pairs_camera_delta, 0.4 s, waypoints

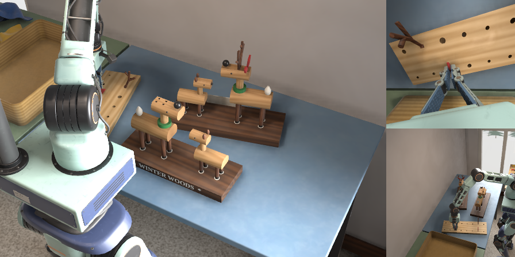R -339 -143 1878, -2 70 71, -26 68 -68, 5. Base. Camera 1208, -2 -73 -68

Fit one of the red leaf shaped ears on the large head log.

position x=+4 y=-24 z=-31 rotation rx=+0.2 ry=-1.9 rz=-2.3 grip=-5 | base forward=+0 left=+0 turn_left=+0.0
